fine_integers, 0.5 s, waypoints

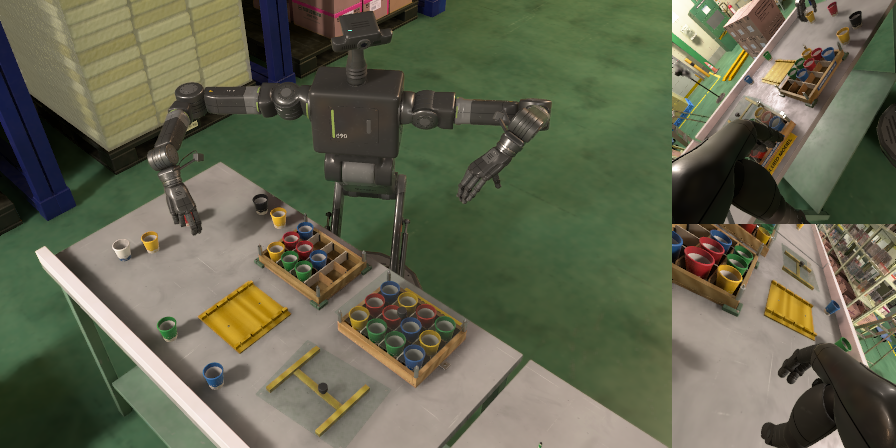R 425 -454 950, 0 1 -100, 77 63 1, 57, tips 15 10 125, 24 83 125, 6 83 125, -10 41 66, -21 39 60. L 352 398 1118, 0 1 -100, -50 87 0, 96, tips 15 12 123, 21 -106 124, 4 -106 125, -13 -107 122, -28 -104 102. Base. Camera 1808 300 2265, -73 -16 -66, -18 98 -4
42517,-45424,95036,-13458,-28368,-169,5747,1543,1016,12469,2361,8261,12525,639,8265,12524,-953,4061,6616,-2103,3910,5982,35150,39847,111819,-8086,30323,74,9600,1506,1199,12309,2111,-10566,12424,397,-10620,12530,-1255,-10691,12154,-2813,-10439,10221,0,0,0

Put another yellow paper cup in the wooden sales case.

45497,-59566,93680,-16586,-26652,-84,5762,1550,1091,12469,2358,8279,12526,635,8241,12526,-955,4064,6616,-2130,3962,5912,35186,39785,111830,-8086,30329,77,9600,1504,1198,12309,2112,-10566,12424,397,-10619,12530,-1256,-10691,12154,-2814,-10439,10221,-1,1,-1
